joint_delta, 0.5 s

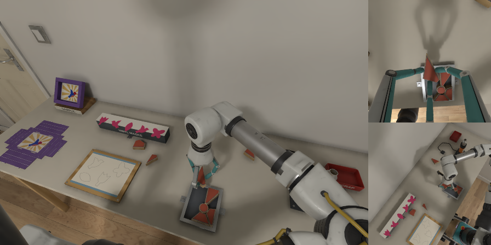R joints -33 117 62 119 -71 90 -2, 463 -239 72, 0 0 -100, -60 -80 0, 35, tips 0 -24 199, 21 12 200, -20 13 199. Torso joints 152. Base. Camera 123 -298 721, 67 22 -71, 27 -96 -4

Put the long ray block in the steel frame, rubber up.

R505458505606494498434485t500506499i491495497m508496498 T501 B500500500
